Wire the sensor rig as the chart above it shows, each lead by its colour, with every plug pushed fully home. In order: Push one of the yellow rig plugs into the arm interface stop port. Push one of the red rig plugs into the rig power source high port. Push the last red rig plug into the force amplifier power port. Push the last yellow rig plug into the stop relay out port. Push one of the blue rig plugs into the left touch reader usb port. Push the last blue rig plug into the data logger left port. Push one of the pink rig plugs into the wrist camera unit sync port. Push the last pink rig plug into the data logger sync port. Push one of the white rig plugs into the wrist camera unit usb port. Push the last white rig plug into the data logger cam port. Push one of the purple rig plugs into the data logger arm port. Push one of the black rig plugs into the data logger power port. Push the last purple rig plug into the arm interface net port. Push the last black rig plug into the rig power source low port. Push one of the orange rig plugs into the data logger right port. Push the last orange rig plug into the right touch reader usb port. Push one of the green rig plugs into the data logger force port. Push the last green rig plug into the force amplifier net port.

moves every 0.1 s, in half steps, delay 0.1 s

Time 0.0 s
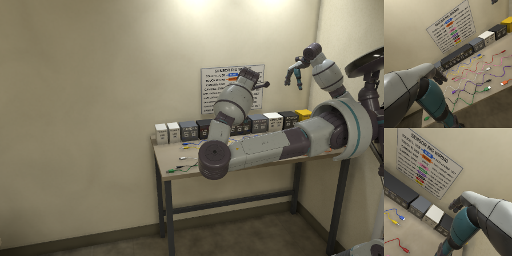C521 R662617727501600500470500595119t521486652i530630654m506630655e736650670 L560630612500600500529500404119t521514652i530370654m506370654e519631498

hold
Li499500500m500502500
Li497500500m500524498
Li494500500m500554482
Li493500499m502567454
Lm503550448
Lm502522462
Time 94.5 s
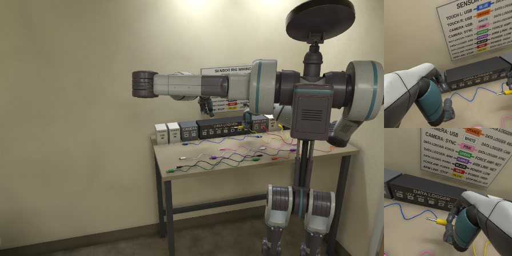C521 R585681709474596501501499600000t524546633i528565635m509555579e695662628 L526654690524597510539500408011t524464634i526419635m508446593e451577572

R616498528498532499500e552504479
R613494528500532497500e550502479
R613496528501534498500e545500481
R611496527501534498500e543500481
R611496527500534497500e537502479
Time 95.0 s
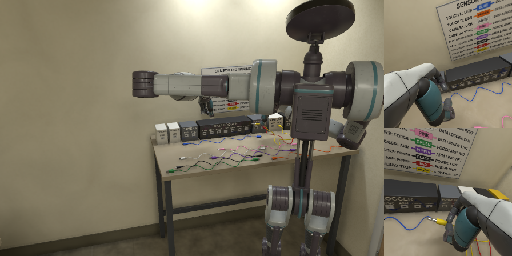C521 R614680717475596508530500595000t524546633i528565635m509555579e709663622 L526654690524597510539500408011t524464634i526419635m508446593e451577572

R610494529500532497500e524510476
R610500529498532499500e522508477
R611504527498534499500e527502481
R613502528501534498500e530496486
R611504527501532498500e529496488
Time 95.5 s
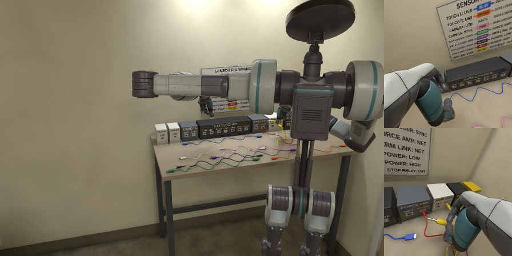C521 R643679724478596515556500583000t524546633i528565635m509555579e717664616 L526654690524597510539500408011t524464634i526419635m508446593e451577572

R611506527500532497500e526496491
R610504529500534497500e524492494
R610504529500534497500e521490494
R610506529500532500500e520490496
R610504529500532500500t502509495i502491495e518490497
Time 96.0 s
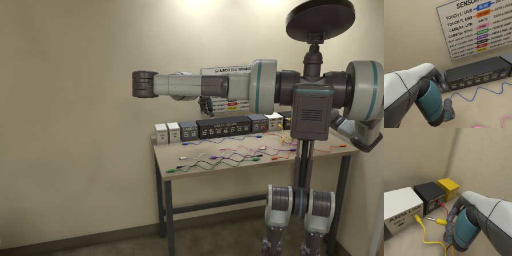C521 R672680732484597520578500563000t524546633i528565635m509555579e724663613 L526654690524597510539500408011t524464634i526419635m508446593e451577572

R611506527501534498500e517488502
R611506527500534497500t502510495i502490494
R608512527500532497500
R601520526501532498500
R588530523501528498500t501508497i498493497m500500501e505492504
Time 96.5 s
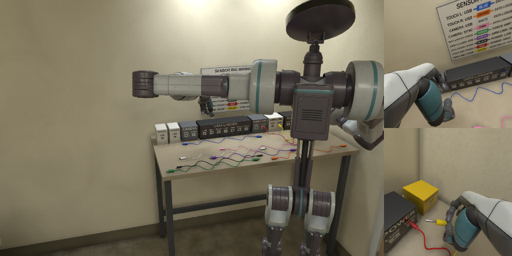C521 R700683739490597524592500538000t524546633i531564635m509555579e728660614 L526654690524597510539500408011t524464634i526419635m508446593e451577572

R571538519501522498500t500505498i497496498m500500502
R554538514500516497500t501504499m500500504
R538534509500510497500m500499505
R517518504501506498500m500499505
Ri501496498
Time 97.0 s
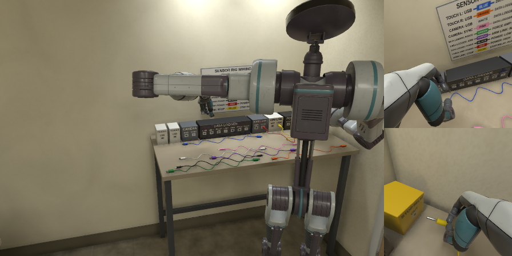C521 R716691743494597525597500523000t523546634i528564636m509554583e728659615 L526654690524597510539500408011t524464634i526419635m508446593e451577572

hold
R500500500m500501499
hold
hold
hold
hold
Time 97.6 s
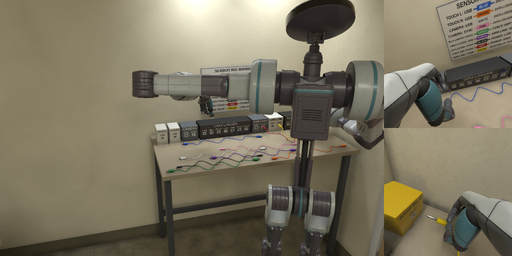C521 R716692744494597525597500522000t524546634i528564636m509555584e727659614 L526654690524597510539500408011t524464634i526419635m508446593e451577572

R498512514494504498500
R496524529487506497500
R492532540483508496500m500500499
R492530540483510496500
R493520533490508497500t501505497i501495497
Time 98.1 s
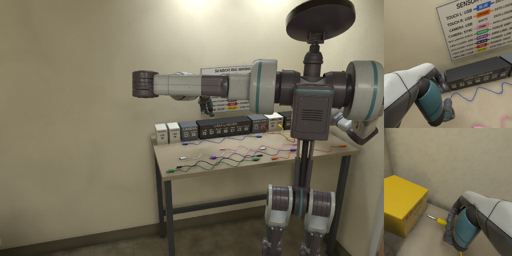C521 R715697749497599517598500518000t524546634i528564636m509555584e721656622 L526654690524597510539500408011t524464634i526419635m508446593e451577572

R496508523496504499500t501506497
R498502511i501494497
Rt501507497i501494496m500500499
Rt501506497i500495497m500500497
L500500500
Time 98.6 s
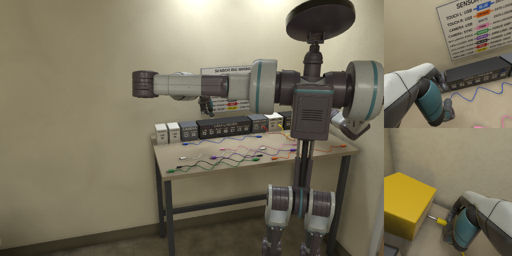C521 R714699753499599513599500515000t524546634i528564636m509555583e715652629 L526654690524597510539500408011t524464634i526419635m508446593e451577572

Rm500501497
hold
R500500500
R497500503
R498502506
R498500506
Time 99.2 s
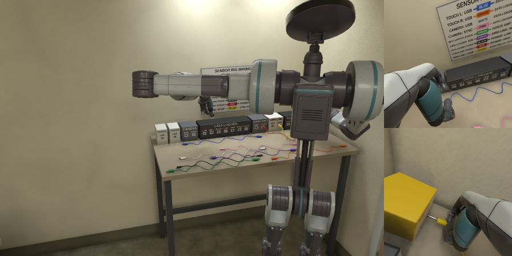C521 R714699754499599513599499515000t523546634i528564636m509556580e714652629 L526654690524597510539500408011t524464634i526419635m508446593e451577572

R498500506
R498500506
R499500507
hold
hold
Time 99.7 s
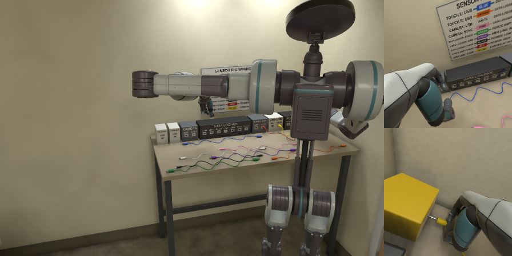C521 R713699755499599513599499515000t523546634i528564636m509556580e713651630 L526654690524597510539500408011t524464634i526419635m508446593e451577572

hold
R498496499
R497492500
R496490502
R496490502
R496492505
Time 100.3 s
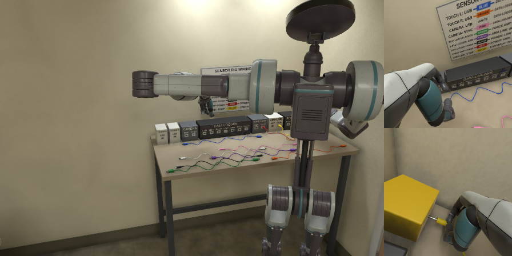C521 R713698755499599513599499515000t523546634i528564636m509556580e713651631 L526654690524597510539500408011t524464634i526419635m508446593e451577572

R498498506
R498500511
R498500514
R496498517e493484515
R494498519t502507497i501493496m500500499
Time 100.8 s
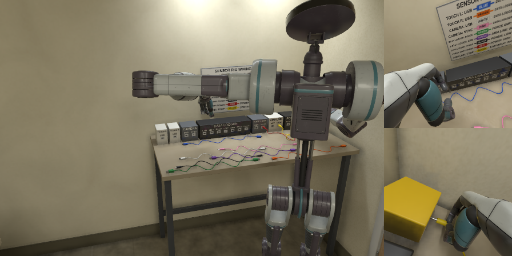C521 R712697757499599513599499515000t523546634i528565636m509556580e711649632 L526654690524597510539500408011t524464634i526419635m508446593e451577572

R496500517t502508496
R495500515t503509496i502491495
R496500517t503510495i502490494
R496500520t503512494i502489493
R496500520
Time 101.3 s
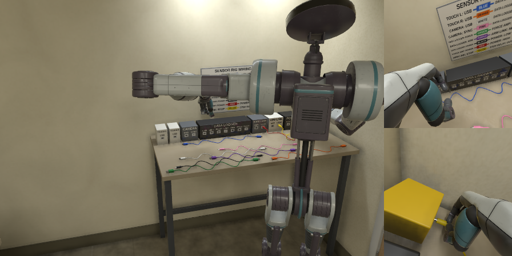C521 R712697759499599513599499515000t523546634i528564636m509556579e710647635 L526653689524597510539500408011t524464634i526419635m508446593e451577572

R496500520
R494498519
R493498523
hold
hold
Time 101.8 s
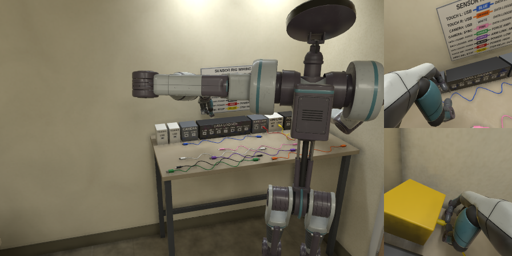C521 R712697760499599513599499514000t525544634i533564636m509556579e708646636 L527653689524597510539500408011t524464634i526419635m508446593e451577572

R493498515
R492498512t501510496i496494495m500499503
R494498510t500502498i495504498m500498509
R493498508500498500500t500496499i495512499m500499509
R497498503t502494500i498513500m499500508
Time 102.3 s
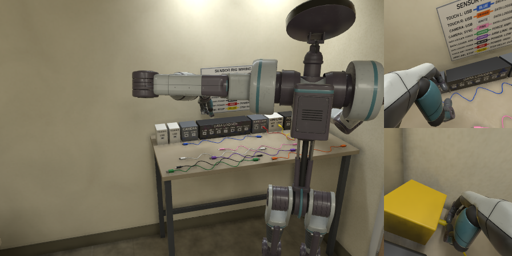C521 R711697761499599513599499515000t523545633i529566635m509554584e708646636 L526653690524597510539500408011t524464634i526419635m508446593e451577572

Rt501494501i498513501m499500507
Ri498504501
Ri499500500m500500503
R500494500
R500488500
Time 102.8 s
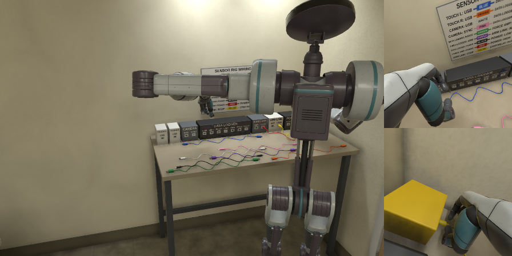C521 R711697761499599513599499515006t525539633i526578636m508554593e708646636 L526654690524597510539500408011t524464634i526419635m508446593e451577572

R500476500
R500470500
R500476500
hold
hold
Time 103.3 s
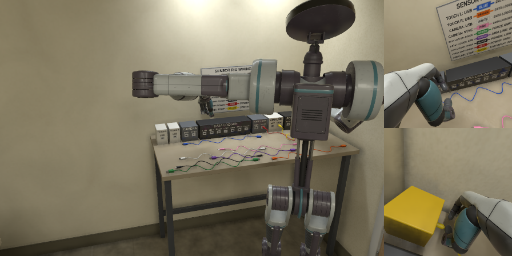C521 R711691761499599513599499515006t525539634i526577635m508554593e709645636 L526654690524597510539500408011t524464634i526419635m508446593e451577572

hold
R497494485t499502500i500498500
R495490466501502498500t500506500i501495500
R491486450503506500500
R483480440504508501500t500500499i500499500e531532464
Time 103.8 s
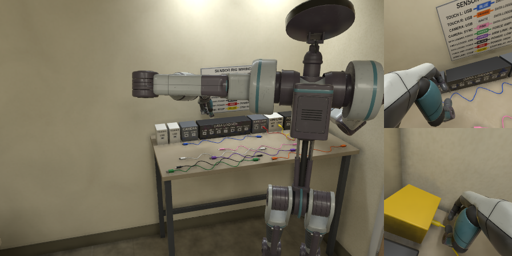C521 R710690757500599514599498514002t524542634i527574635m508554593e711647634 L526654690524597510539500408011t524464634i526419635m508446593e451577572

R472472431504510501500t500503498i500496498m500500499
R463468426504512501500t500499500i500499500m501500500
R457464431504514501500t500501500i500498500m501500500
R458466438504514501500t501506498i501494498m500500497
R468474451502510501500t500499500i500500501m499500500
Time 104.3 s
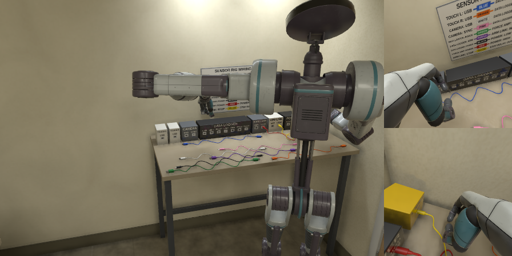C521 R702683739500598520600499504000t524544633i527571635m509554593e717657624 L526654690524597510539500408011t524464634i526419635m508446593e451577572

R475478468502506501500t500504499i500496499m499500499e536476502
R485486474500504500500t499498502i499503502m500500502e586422516
R499492480497504500500e578424517
Re536464507
R500502497
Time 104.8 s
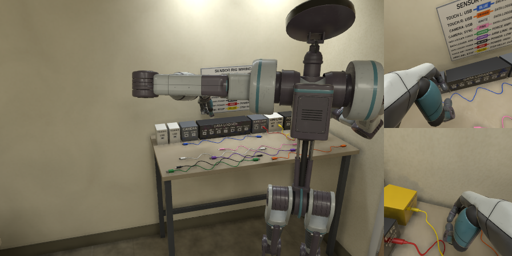C521 R698679732502598521600498499000t524546633i527570636m509554593e728649624 L527654690524597510539500408011t524464634i526419635m508446593e451577572

hold
hold
hold
B500501501
B498503502
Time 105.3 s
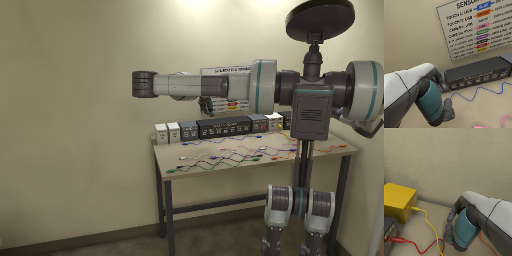C521 R698679731501598520600499499000t524545633i527571636m509554593e729648624 L526654690524597510539500408011t524464634i526419635m508446593e451577572

B496506504
B494510507
B492514510
B490517513
B488520515
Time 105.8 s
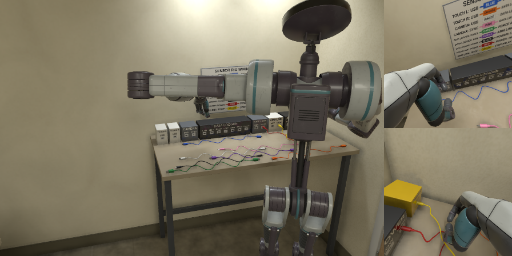C521 R689679732500598520600499502000t524545633i527571636m509554593e723648625 L518654686523597511541500409011t524464634i526419635m508446593e446577568

B486523517
B485526519
B483529521
B482531523
B480533524
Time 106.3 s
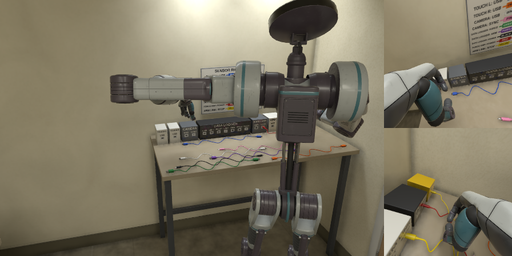C521 R662679732499598520600499508000t524545633i527571636m509554593e705648628 L495654675523597512547500412011t524464634i526419635m508446593e432577553

B479535526
B477537527
B477538528
B476539529
B476540530
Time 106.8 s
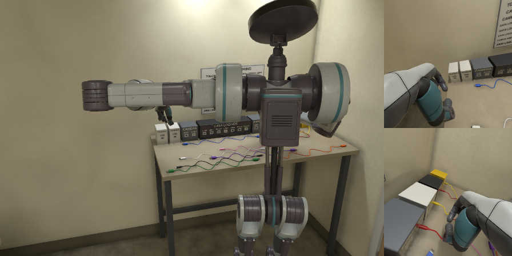C521 R624679729497598520598499518000t524545633i527571636m509554593e677648629 L463654656521597514556500417011t524464634i526419635m508446593e412577529

B475540530
B475540530
B475540530
B476540530
B476540529
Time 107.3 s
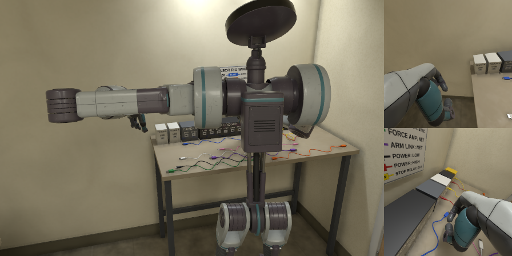C521 R581679720495598520596499528000t524545633i527571636m509554593e645648627 L429654630520597517564500423011t524464634i526419635m508446593e393577499

B477539528
B477537527
B478535526
R503500500502500501500 B480534525
B481532524
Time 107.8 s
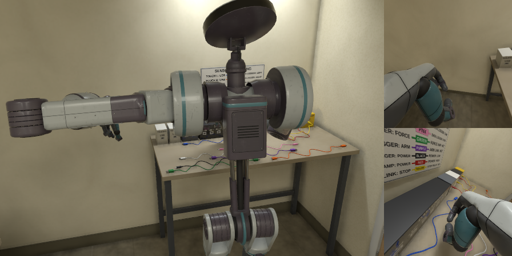C521 R543679709493598519593499538000t524545633i527571636m509554593e616648622 L400654604518597519571500430011t524464634i526419635m508446593e377577470

B483529522
B484527520
B486524517
B487521515
B489518513
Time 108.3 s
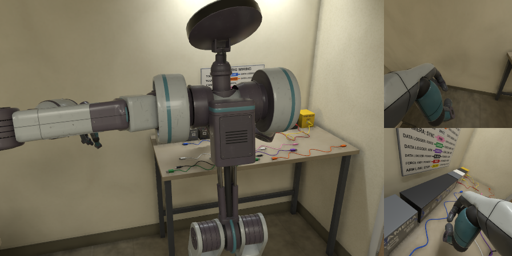C521 R516679698492598519590499544000t524545633i527571636m509554593e594648617 L381654584517597520576500435011t524464634i526419635m508446593e368577446

B492515511
B494511508
B496507506
B497504503
hold
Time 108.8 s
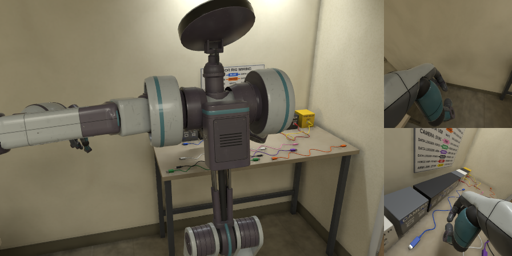C521 R505679693491598519588499547000t524545633i527571636m509554593e584648614 L373654574516597520578500438011t524464634i526419635m508446593e364577435

hold
hold
hold
hold
hold
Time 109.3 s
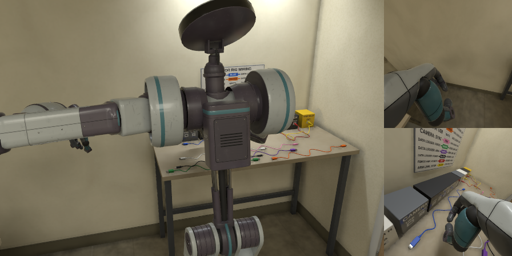C521 R505679693491598519588499547000t524545633i527571636m509554593e583648613 L374654574516597520578500438011t524464634i526419635m508446593e364577435

hold
hold
R486516501502502501500
R470534504502506501500
R455550503503508503500
R449552507504510501500
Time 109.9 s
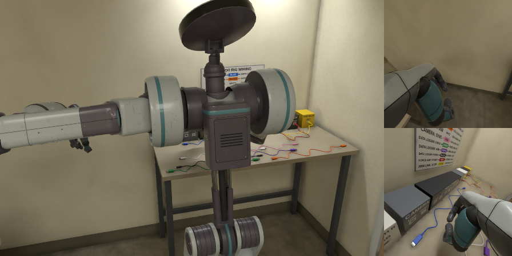C521 R502682693490598519589500546000t524545633i527571636m509554593e580649613 L374654574516597520578500438011t524464634i526419635m508446593e364577435

R452552504504510501500
R458546503506508502500
R466538503505506504500e466506494
R475528502503504503500
R486512504
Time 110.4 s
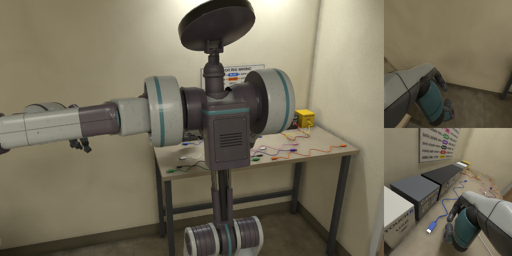C521 R490694694490597523592500539000t524545633i527571636m509554593e567653610 L374654574516597520578500438011t524464634i526419635m508446593e364577435

R494506500
hold
hold
hold
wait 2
R500506518
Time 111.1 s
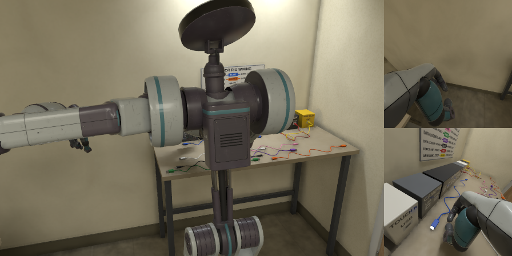C521 R489696695490597524592500538000t524545633i527571636m509554593e565653610 L374654574516597520578500438011t524464634i526419635m508446593e364577435

R499514538500502500500
R494520559
R494526566
R494532559
R499536544503500500500
